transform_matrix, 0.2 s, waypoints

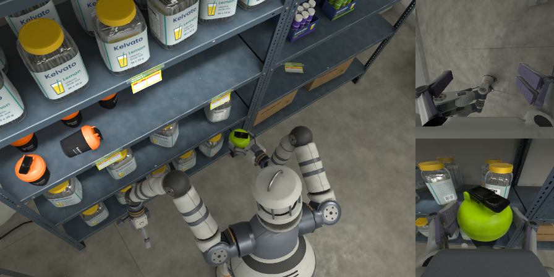R 514 -89 786, 91 30 -28, 31 -95 0, 98. L 205 467 791, -49 8 -87, 86 24 -46, 120. Camera -125 396 2344, 39 -20 -90, -32 -95 7
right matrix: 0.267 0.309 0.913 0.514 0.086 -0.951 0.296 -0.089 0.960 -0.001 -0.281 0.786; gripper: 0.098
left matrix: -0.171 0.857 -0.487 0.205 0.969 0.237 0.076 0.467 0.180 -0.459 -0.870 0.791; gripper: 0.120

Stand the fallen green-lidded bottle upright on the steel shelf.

right matrix: 0.267 0.269 0.925 0.508 0.075 -0.963 0.258 -0.077 0.961 0.000 -0.278 0.846; gripper: 0.080
left matrix: -0.171 0.856 -0.488 0.206 0.969 0.235 0.072 0.467 0.176 -0.461 -0.870 0.791; gripper: 0.119
